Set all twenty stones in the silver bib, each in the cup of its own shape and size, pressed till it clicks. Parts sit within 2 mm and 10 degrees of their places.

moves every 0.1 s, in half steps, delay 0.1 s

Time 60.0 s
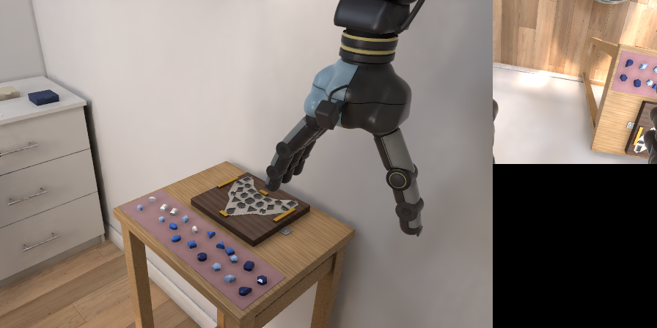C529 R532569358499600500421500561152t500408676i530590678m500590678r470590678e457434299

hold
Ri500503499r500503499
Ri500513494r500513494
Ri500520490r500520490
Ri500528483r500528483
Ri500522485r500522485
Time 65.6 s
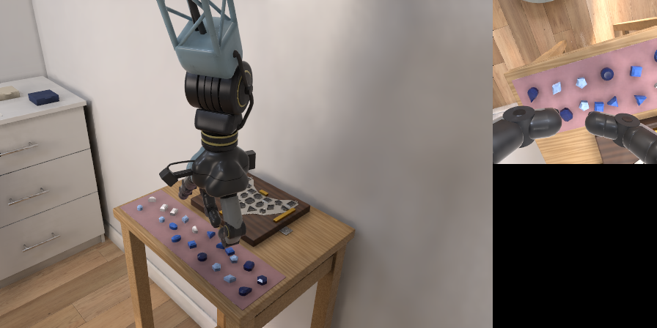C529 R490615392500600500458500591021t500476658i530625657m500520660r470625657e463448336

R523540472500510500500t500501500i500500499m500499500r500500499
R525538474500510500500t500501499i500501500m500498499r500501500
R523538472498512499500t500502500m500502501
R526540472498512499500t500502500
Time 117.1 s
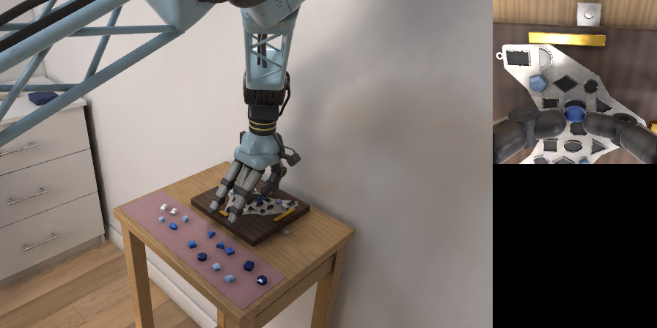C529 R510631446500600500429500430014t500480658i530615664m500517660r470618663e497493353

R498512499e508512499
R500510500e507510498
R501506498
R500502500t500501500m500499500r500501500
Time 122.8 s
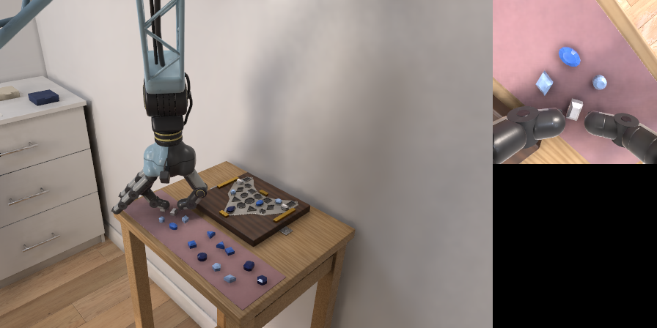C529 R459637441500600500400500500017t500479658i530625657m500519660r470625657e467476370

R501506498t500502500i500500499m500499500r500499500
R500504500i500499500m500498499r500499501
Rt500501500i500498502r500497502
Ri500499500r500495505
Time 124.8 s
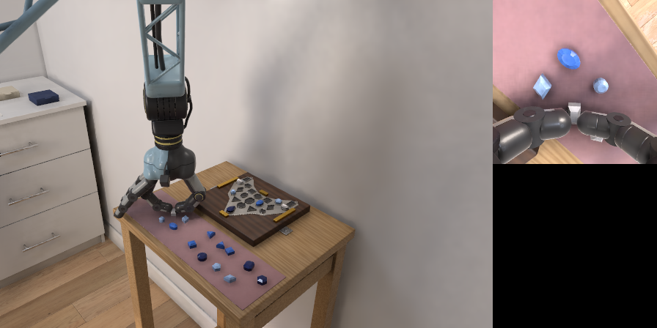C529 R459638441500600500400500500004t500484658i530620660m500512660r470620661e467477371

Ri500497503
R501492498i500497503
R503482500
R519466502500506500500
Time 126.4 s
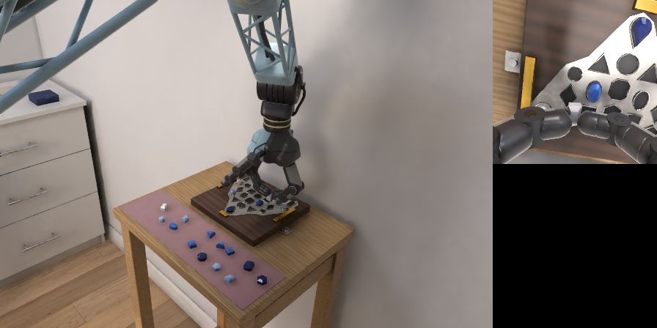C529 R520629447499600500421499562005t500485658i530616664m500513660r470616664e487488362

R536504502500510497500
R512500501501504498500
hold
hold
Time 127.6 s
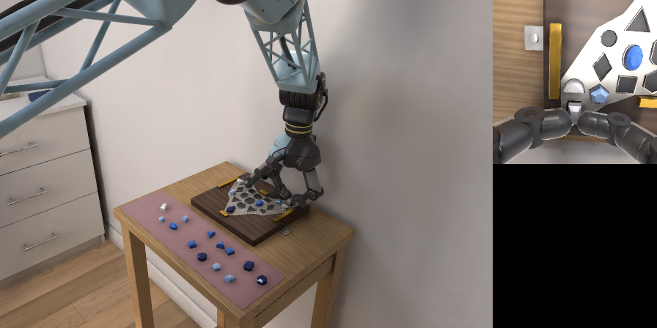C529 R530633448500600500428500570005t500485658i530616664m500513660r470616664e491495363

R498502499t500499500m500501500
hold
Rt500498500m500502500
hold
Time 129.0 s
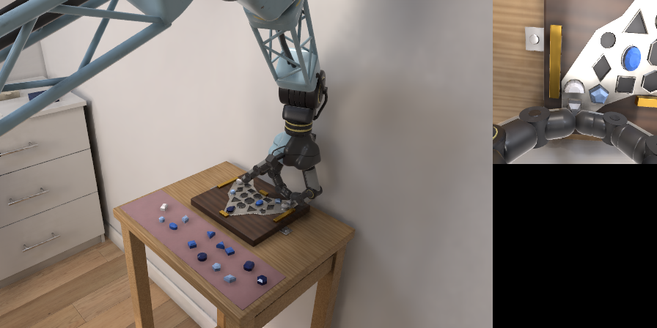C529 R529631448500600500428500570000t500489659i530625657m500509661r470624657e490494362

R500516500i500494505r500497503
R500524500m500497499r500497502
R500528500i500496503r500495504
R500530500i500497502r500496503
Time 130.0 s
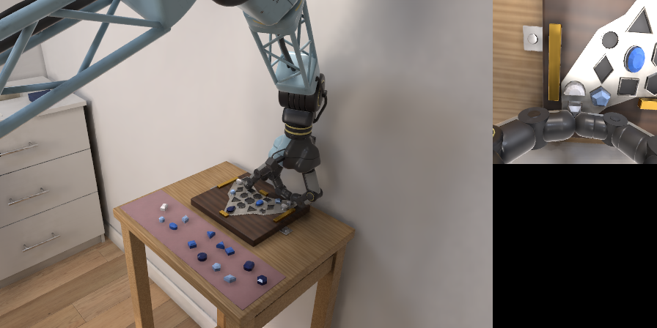C529 R529633448500600500428500570000t500489655i530616664m500509657r470616664e491495363

R494500498t500499502i500502499m500500502r500502499
R482488497t500495502i500506495m500505502r500506495
R454486491500496500500t500492501i500508493m500509501r500508493
R426488485500492500500t500493501i500505495
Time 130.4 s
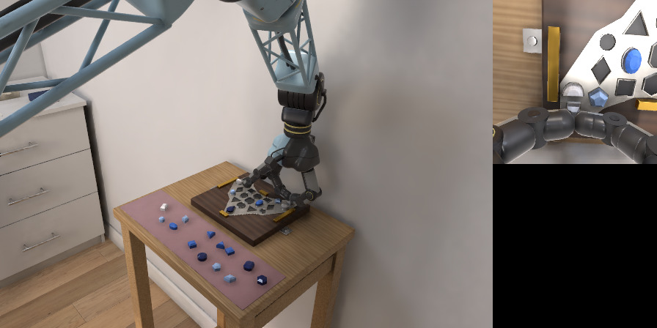C529 R527632447500600500428500569001t500486657i530619662m500511660r470619662e489491362

R398494479500488500500i500505496
R382498476500486500500
R374498475500486500500i500505496
R375500473499488502500i500504496
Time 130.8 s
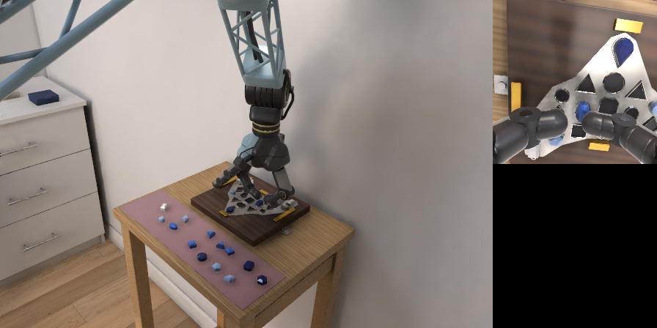C529 R508631443500600500423500564013t500481658i530621660m500517660r470624657e482482362

R375502473499488502500
R378504476499486502500
R390510477499488502500
R406520479499490502500
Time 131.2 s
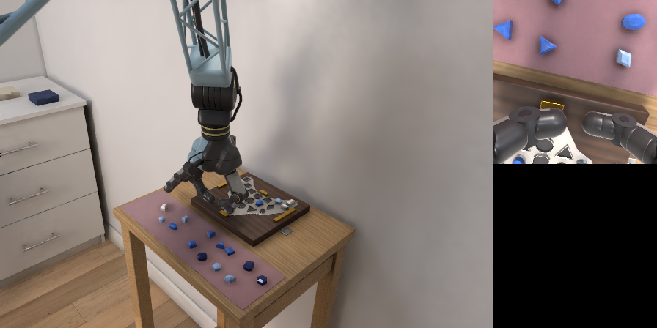C529 R481631438501600500417500556013t500480658i530624657m500517660r470624657e471472364

R438522486499492502500
R468516493
R490508497
hold
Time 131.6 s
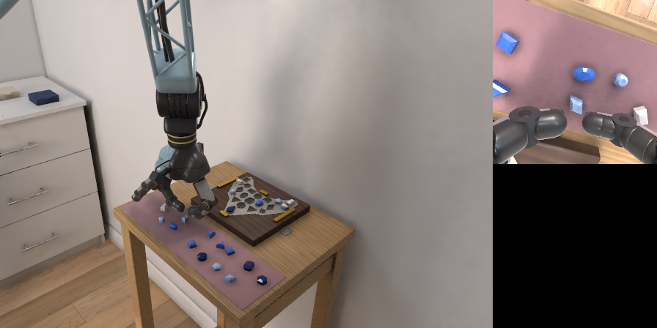C529 R467635434500600500414500551013t500480658i530625657m500517660r470624657e464471368

hold
hold
R502506501
R502510501
R500514500
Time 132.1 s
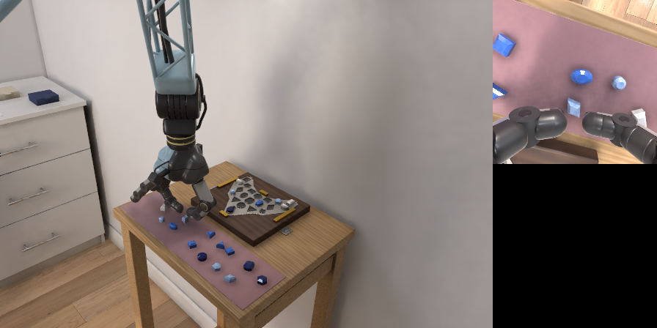C529 R467635434500600500414500551013t500480658i530625657m500517660r470624657e465471368

R500514500t500502500m500499500
R500510500t500502499i500499501m500498499r500499501
R500506500i500495504r500497503
Rt500499500i500500501m500500501r500501500
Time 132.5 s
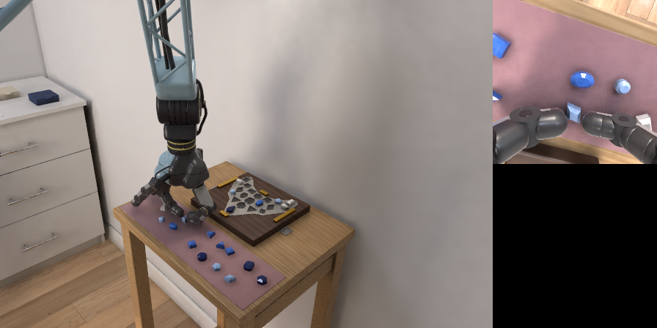C529 R467638434500600500414500551012t500481658i530625657m500516660r470624657e465473369

Rt500501500i500498502m500499500r500498502
Ri500503498m500500501r500501499
Rt500504500m500496500
Rt500505500m500495500
Rm500495500r500501499
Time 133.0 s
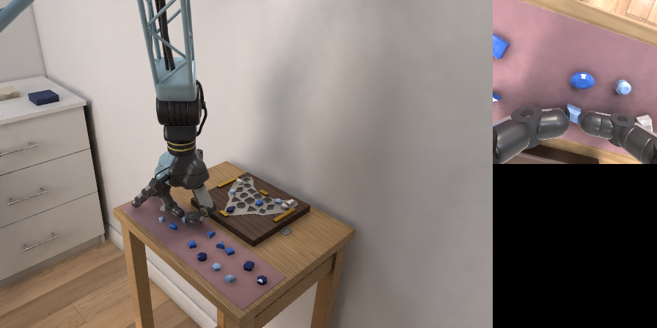C529 R467639434500600500414500551009t500483658i530625657m500515660r470624658e465473370

Rt500499500m500499500
Rt500500499i500498502m500498498r500497503
Ri500496503r500495505
Rt500502499i500496504m500497499r500493506
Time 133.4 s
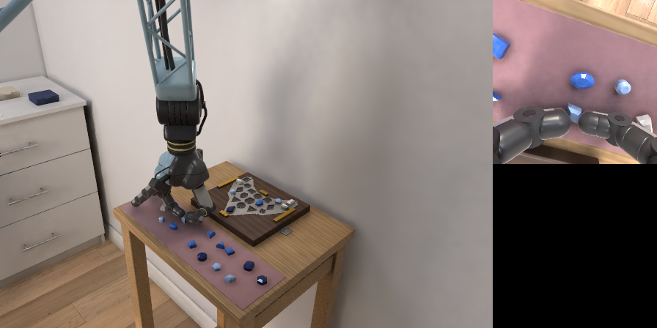C529 R467638434500600500414500551006t500484658i530625657m500513660r470624657e465473369

Rr500497502
Ri500495504
Ri500497503m500498499
hold
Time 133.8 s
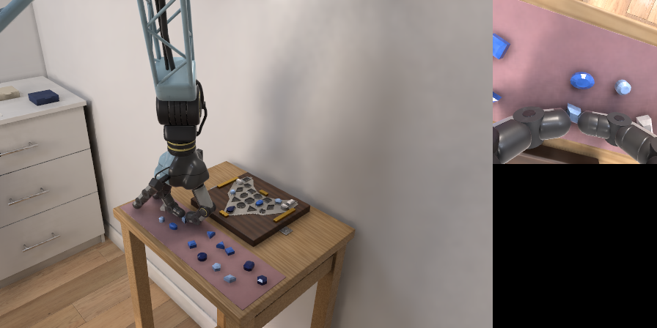C529 R467638434500600500414500551006t500484658i530620661m500513660r470615665e465473370

R500492500i500498501
R504480501500502500500i500499500r500505496
R522464504500510500500
R544456508500520500500i500499501r500505496
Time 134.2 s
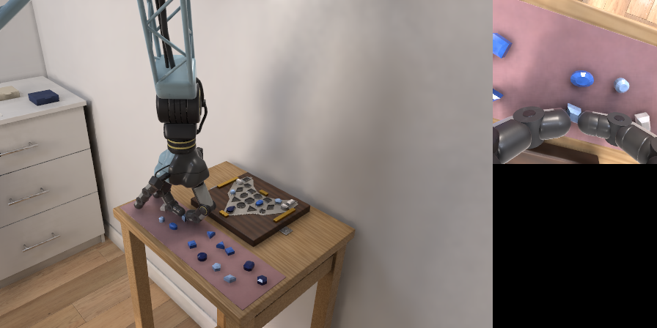C529 R467637435500600500414500552006t500484658i530616664m500513660r470615666e465472369

R578466513500536500500
R607480518500550500500
R624492521500560500500
R630498520500562500500
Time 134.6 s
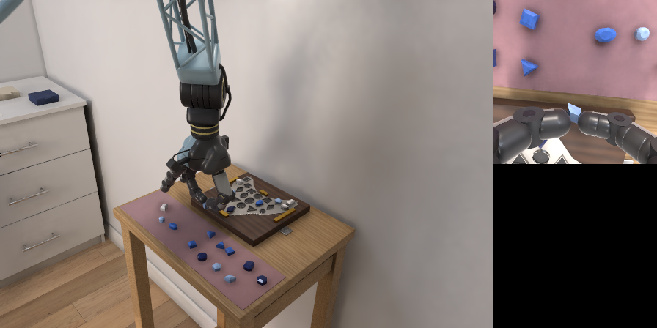C529 R482629437500600500430500571006t500484658i530616664m500513660r470617664e468471365

R627500521500560500500
R618500519500554500500
R589502515501542498500
R558504509501528498500
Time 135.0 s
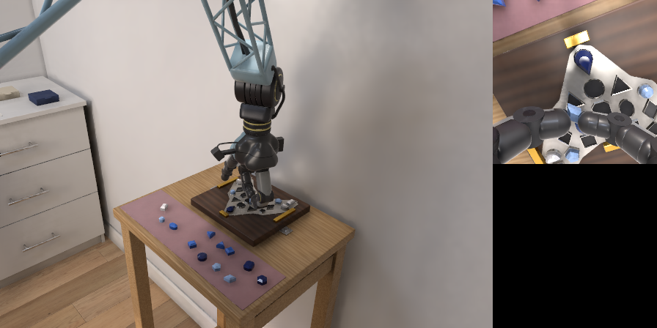C529 R512629442499600499471500596006t500484658i530615665m500513660r470617664e477481366

R528504506501514498500
R510504503
hold
hold
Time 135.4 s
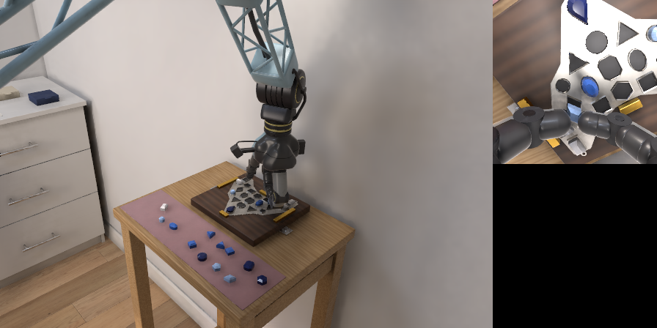C529 R517630443499600500481500598006t500484658i530615665m500513660r470617664e479483367

hold
hold
R498504499
R498506499
R500510500
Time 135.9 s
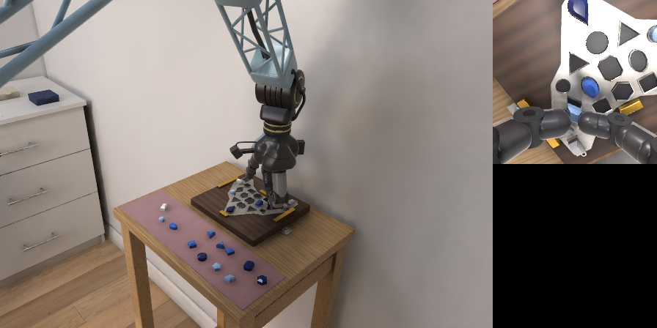C529 R517631443500600500480500598006t500484658i530615665m500513660r470617664e478483367

R500512500
R500510500
R500508500t500501499m500498499r500502499
Rt500501500m500499500r500501499
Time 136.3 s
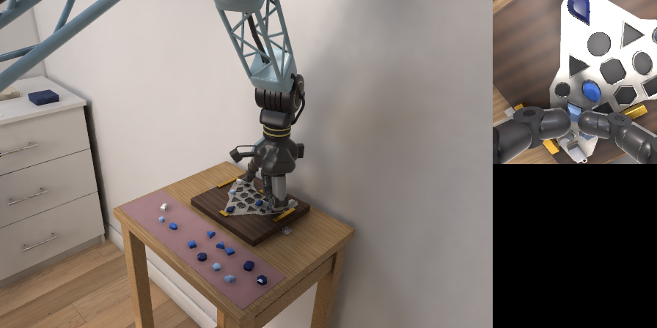C529 R517633443500600500480500598006t500484658i530615665m500513660r470617664e479485367

R500502500t500499500m500501500r500499500
hold
Rt500498500m500502500
Rr500501500
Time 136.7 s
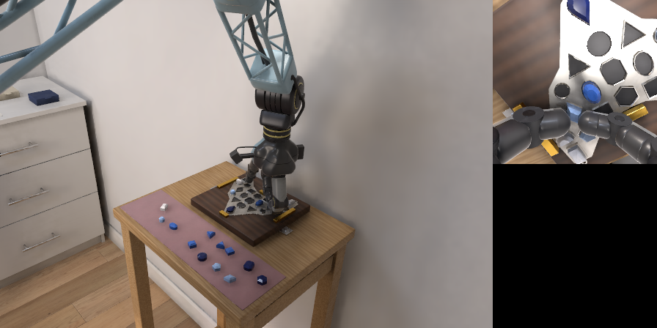C529 R517633443500600500480500598007t500483658i530616665m500514660r470616664e479485368

Rt500499500
hold
hold
R500498500
R500494500t500502500i500509492m500498500r500507494
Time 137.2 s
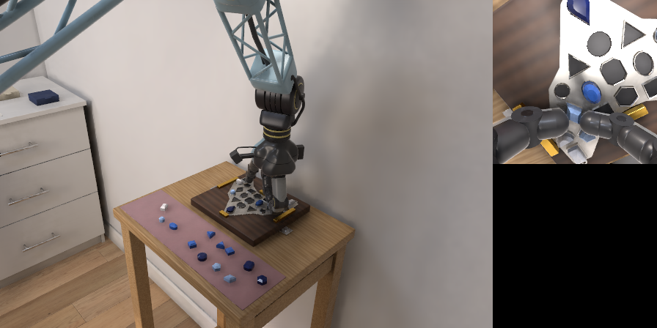C529 R517633443500600500480500598009t500482658i530616665m500515661r470618663e479485368

R500490500t500506500m500494500
R498490499
R498494499t500505500m500494500
R500498500t500504500
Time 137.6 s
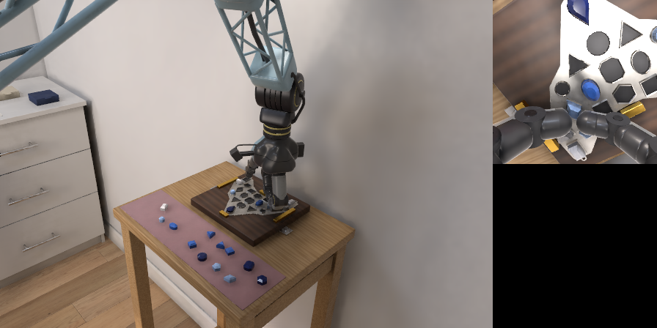C529 R517632443500600500480500598001t500486658i530623658m500511661r470624658e479484367

R500504500t500504500
R500510500t500501499i500498502m500497498r500499501
R500518500i500497503m500496498r500497502
R500526500i500496504r500497503
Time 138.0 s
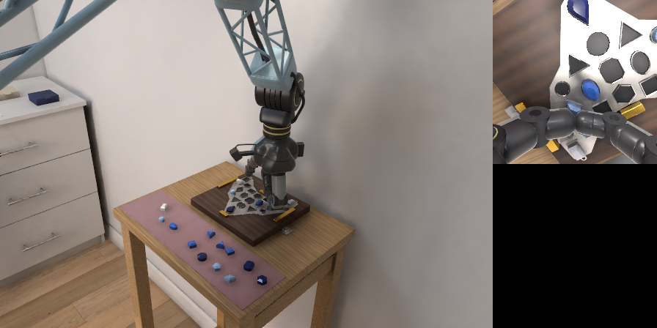C529 R517632443500600500480500598000t500489658i530624657m500509660r470624658e479484367

R501530498i500495505r500497502
R500532497i500494505r500495504
Ri500497503r500496503
Ri500499500r500496503
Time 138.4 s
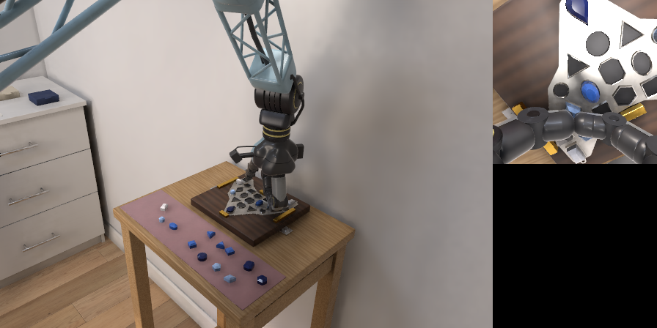C529 R517633443500600501480499598000t500488655i530619662m500508657r470619661e479485368

Ri500499500
hold
Ri500499501
R500520497
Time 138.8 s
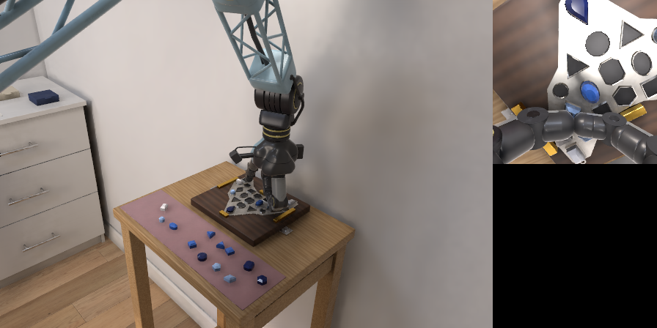C529 R517633444500600501480499598000t500488655i530616663m500508657r470616664e479485368

R500512497i500499501
R494498495t500499503i500501499m500500503r500502499
R484488495500498500500t500495502i500506495m500506502r500506495
R454486491500496500500t500493501i500509493m500509501r500508493
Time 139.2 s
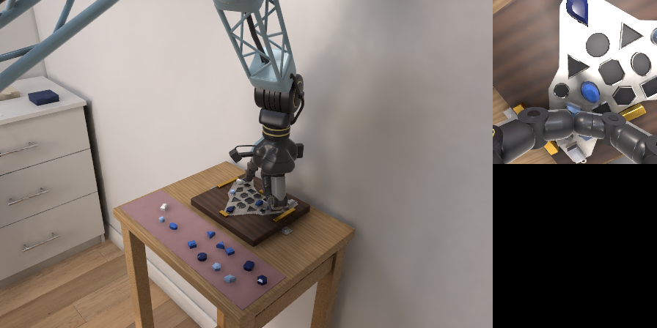C529 R516632443500600500480500598000t500487657i530616664m500508660r470617663e479484367

R424488488500494500500m500508500
R396494485498494499500
R383500482498494499500
R374500480500492500500
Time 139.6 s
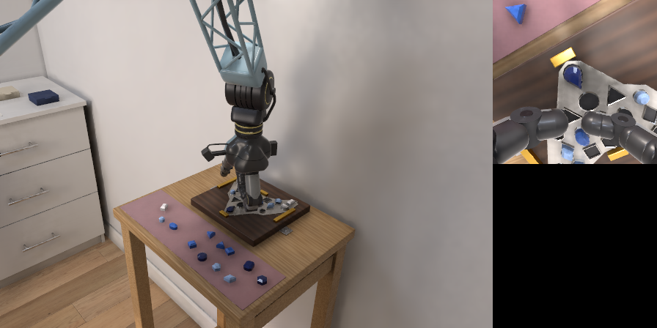C529 R499631440500600500476500597012t500481657i530625657m500516660r470624657e471477367

R374500480499492502500
R374500480499492502500
R377504480499492502500
R387512480500494500500
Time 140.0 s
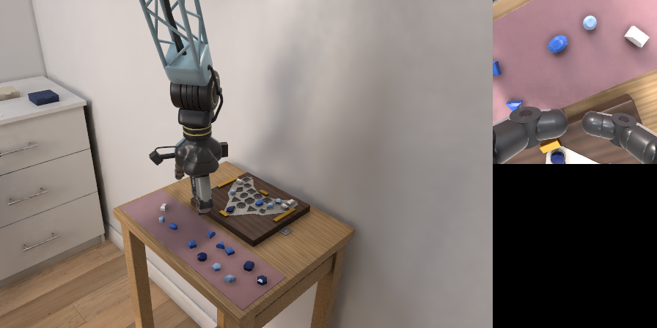C529 R469631436500600500470500595012t500481657i530625657m500517660r470624657e455467370

R405520483500494500500
R436520492499496502500
R466516495
R490508497
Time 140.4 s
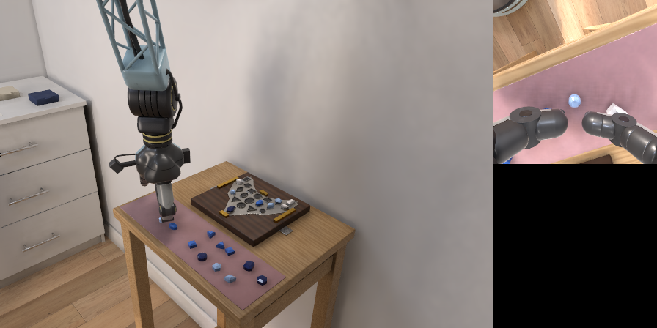C529 R454634433501600500467500594012t500481657i530625657m500517660r470624657e447466373

hold
R500500500
hold
hold
R500504500500502500500
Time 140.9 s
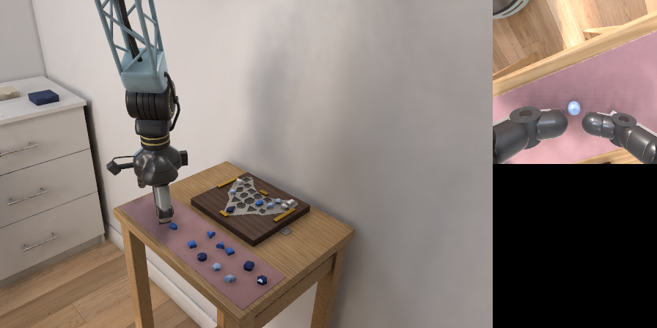C529 R454635433500600500467500594012t500481657i530625657m500517660r470624657e447466374

R502510501500504500500
R502514501
R500514500t500502500m500498500
R498512499i500499501m500498499r500499501
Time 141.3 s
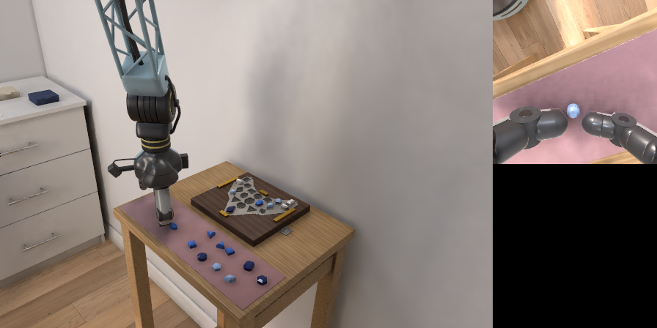C529 R454637433500600500469500595012t500481657i530625657m500517660r470624657e447468375

R500508500i500497502r500497503
Rt500500501i500500499m500499500r500501500
R501500498t500501500i500499500m500499500r500498502
Ri500497503r500496503
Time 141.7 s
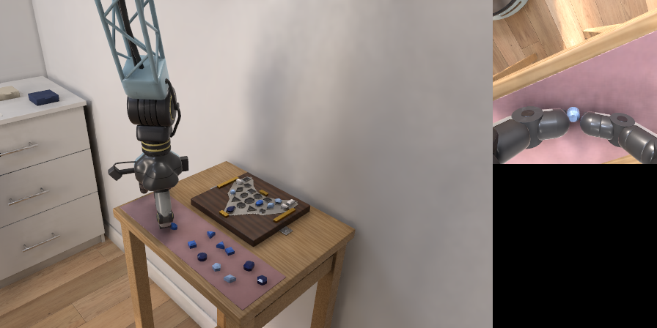C529 R454639433500600500469500595009t500483658i530623658m500515659r470624658e447469376

Ri500497503m500499500r500495504
Ri500496504m500499500r500495504
Rt500502501i500504497m500498501r500505496
Rt500504501m500496501
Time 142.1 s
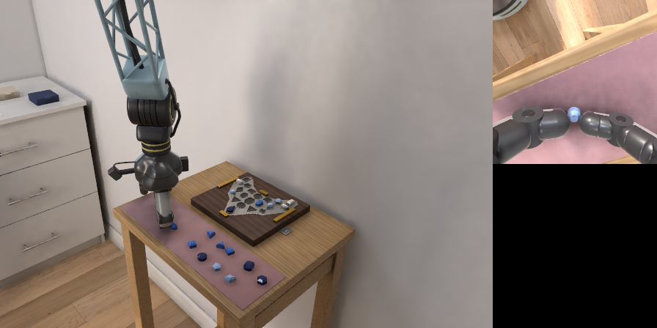C529 R454639433500600500469500595007t500483658i530620661m500514659r470619662e447469376

Rt500505500m500496500
Rt500501499i500501499m500499499r500501499
Ri500498502m500498498r500497502
Ri500496503r500496504
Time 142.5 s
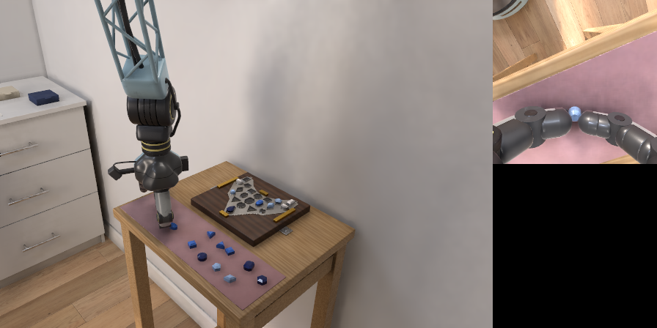C529 R454638433500600500469500595005t500485659i530624657m500513661r470624658e447468376

Ri500496504r500494505
Rr500495504
Ri500495503
Ri500497502r500497502
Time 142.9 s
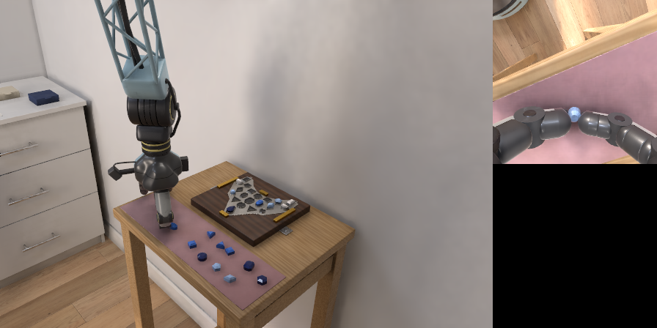C529 R454639433500600500469500595006t500484658i530619662m500513660r470617663e447469376

Ri500497502
R500492500
R504480501500502500500
R522464501500506500500
R543456503500512500500
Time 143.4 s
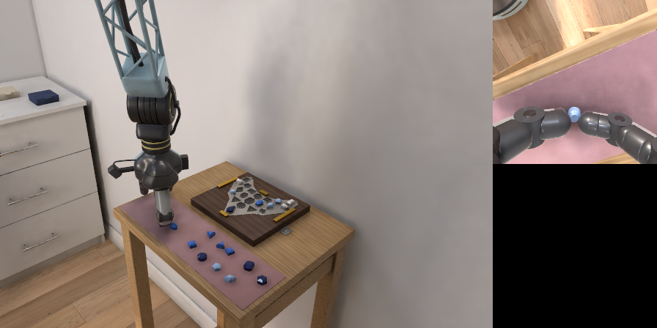C529 R455636433500600500470500595006t500484658i530616664m500513660r470615664e447466374

R578464506500520500500e540492470
R606480510500526500500e554510478
R626494512500530500500e558522486
R629498512500532500500e556528492
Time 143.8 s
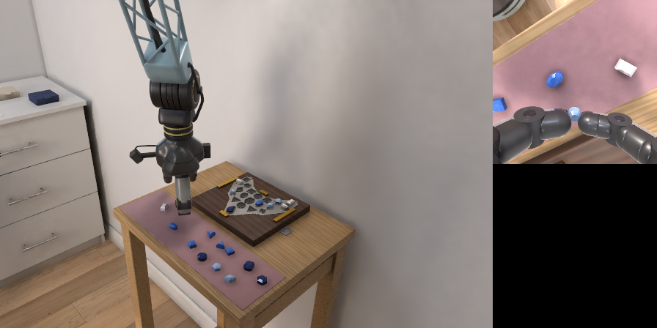C529 R469630435500600500482500598006t500484658i530616664m500513660r470615664e454466370

R629498512500532500500e555532494
R629500512500532500500e552536497
R617504511501530498500
R598506509501526498500
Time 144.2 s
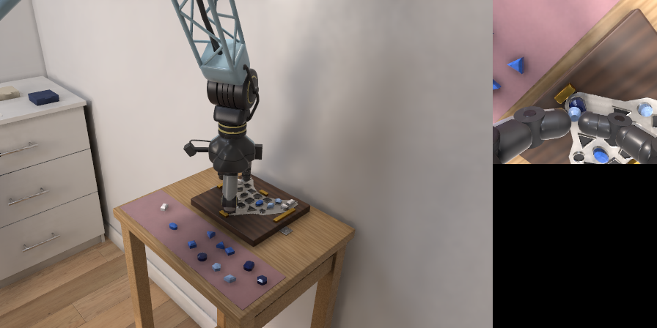C529 R497629437500600499506501600005t500484658i530616664m500513660r470615664e466473368

R564504505501516498500
R535504504501508498500
R512502501
hold
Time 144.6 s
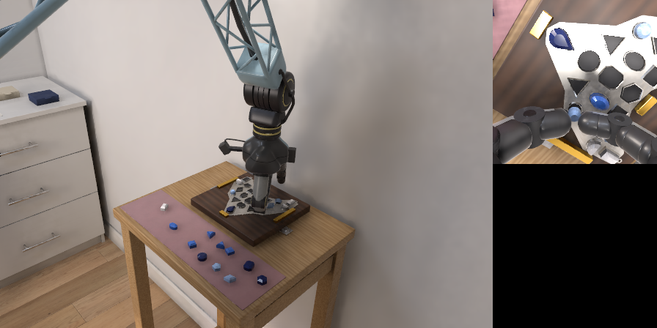C529 R512630439500600500520501598005t500484658i530616664m500513660r470615664e472478368

hold
hold
R498504499
R498508499
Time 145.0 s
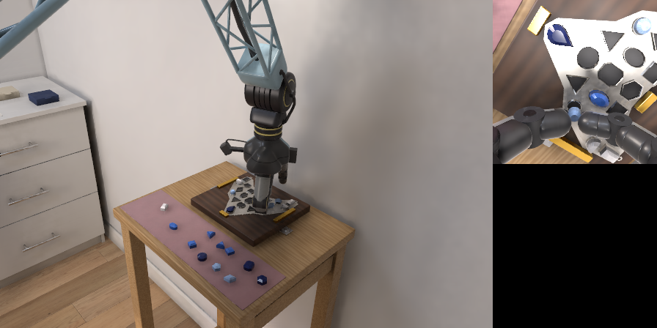C529 R512631439500600500520500598005t500484658i530616664m500513660r470615664e472478369

R498510499
R498510499
R500508500
R500506500m500499499
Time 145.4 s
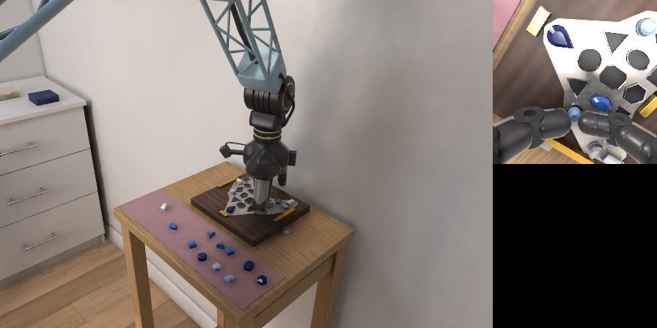C529 R512633438500600500520500598005t500484658i530616664m500513660r470615664e472480369

Rt500501500m500499500
Rt500499500m500501500
hold
Rt500498500m500501500
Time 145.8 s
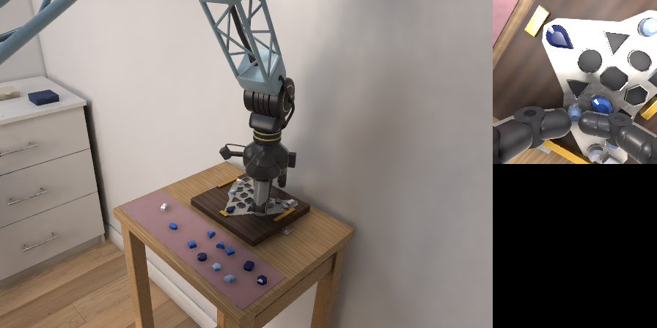C529 R512633439500600500520500598006t500484658i530616664m500513660r470615664e472480369

Rt500498500m500502500
R500500500i500504497r500504497
Ri500506495r500507495
Ri500507495r500507494
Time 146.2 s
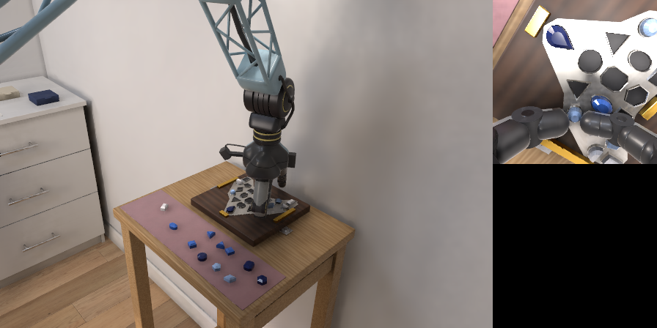C529 R512633439500600500520500598010t500482658i530618663m500515660r470617663e472480369

Ri500505496r500505496
Rr500502498
Ri500501499r500505496
R500496500r500503497
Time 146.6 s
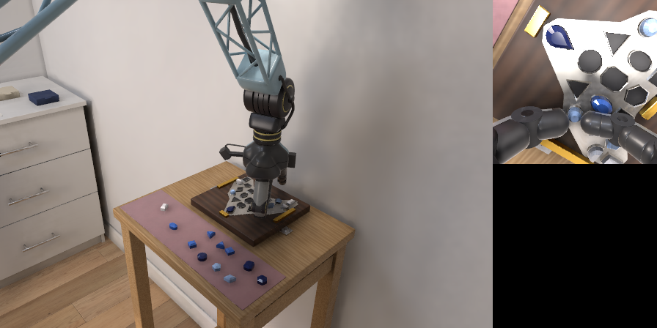C529 R512633439500600500520500598010t500482658i530624658m500516660r470623659e472480369

R500494500t500502500i500501499m500498500
R502490501t500505500m500495500
R502488501
Rt500505500m500495500
